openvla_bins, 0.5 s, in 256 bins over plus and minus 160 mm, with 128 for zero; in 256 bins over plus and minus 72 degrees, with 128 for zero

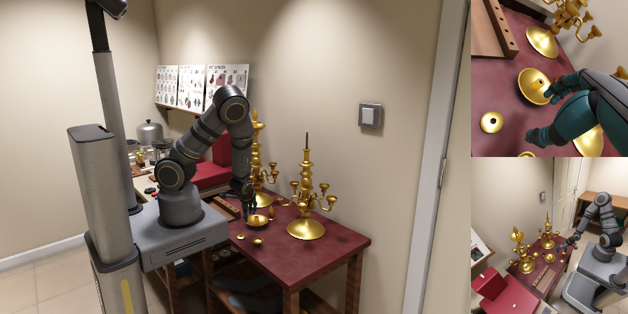R 53 228 1239, 2 93 36, 41 -33 85, 49, tips 12 8 104, 20 70 105, 5 70 106. Base. Camera 704, -6 -95 -31

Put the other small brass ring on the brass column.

110 171 145 124 114 120 157 128 128 128 128 128 128 128 128 128 128 128 128
